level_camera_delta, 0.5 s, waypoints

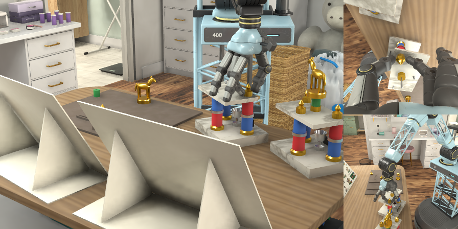R 214 489 1583, 0 100 0, -85 0 -52, 26, tips 0 -26 176, 30 98 176, 0 24 178, -30 101 174. Camera 659, -1 34 94, 100 2 0

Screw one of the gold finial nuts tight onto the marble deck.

R500501501500388500494t500504500i500527481m500498500r500524483
